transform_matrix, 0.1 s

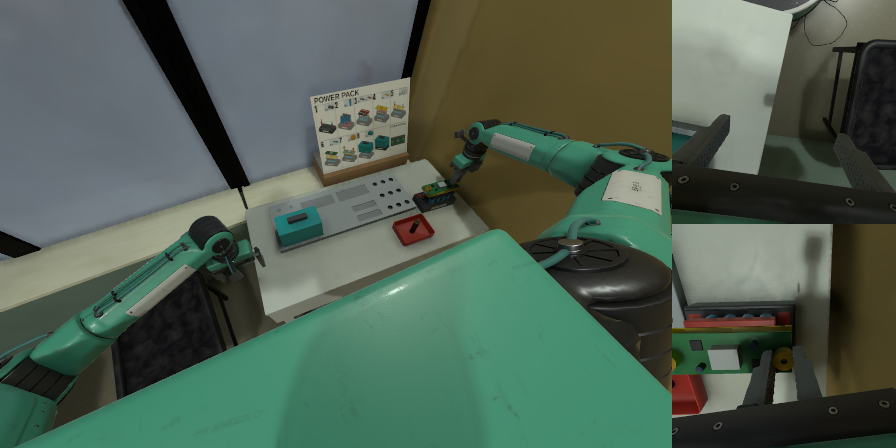R 505 -721 855, 0 0 -100, 6 -100 0, 19. L 473 122 845, 0 0 -100, 0 100 0, 110. Base. Camera 119 -31 1494, 50 -23 -83, -41 -91 0
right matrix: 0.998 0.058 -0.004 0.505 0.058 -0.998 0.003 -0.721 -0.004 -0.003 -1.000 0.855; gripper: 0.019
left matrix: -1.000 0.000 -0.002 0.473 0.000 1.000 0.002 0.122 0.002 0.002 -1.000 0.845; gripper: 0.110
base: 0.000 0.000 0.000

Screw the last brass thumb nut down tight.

right matrix: 0.998 0.066 -0.005 0.505 0.066 -0.998 0.004 -0.721 -0.005 -0.004 -1.000 0.855; gripper: 0.029
left matrix: -1.000 0.000 -0.002 0.473 0.000 1.000 0.000 0.122 0.002 0.000 -1.000 0.845
